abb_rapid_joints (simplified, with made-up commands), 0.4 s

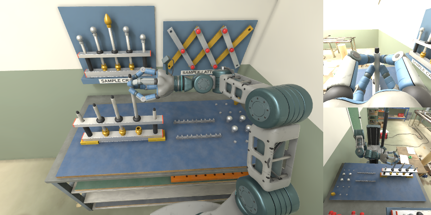R joints 61 -70 19 96 -74 -3 110, 500 238 365, 11 99 -7, 69 -13 -71, 21, tips 0 -20 155, 19 0 156, 0 19 156, -20 0 156. Torso joints 586. Base. Head -4 43. Camera 23 158 683, 73 -5 -68, -6 -100 0
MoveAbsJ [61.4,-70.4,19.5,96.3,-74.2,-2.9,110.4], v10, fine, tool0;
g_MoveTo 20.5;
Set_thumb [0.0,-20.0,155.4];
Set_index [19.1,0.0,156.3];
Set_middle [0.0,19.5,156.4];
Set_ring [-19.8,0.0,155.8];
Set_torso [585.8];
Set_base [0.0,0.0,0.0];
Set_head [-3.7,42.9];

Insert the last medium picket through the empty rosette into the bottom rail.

MoveAbsJ [62.1,-71.4,21.7,99.0,-74.0,-4.0,105.6], v80, fine, tool0;
g_MoveTo 5.7;
Set_thumb [0.0,2.8,142.3];
Set_index [-16.8,2.0,132.1];
Set_middle [-1.0,-18.5,128.4];
Set_ring [14.2,2.0,132.8];
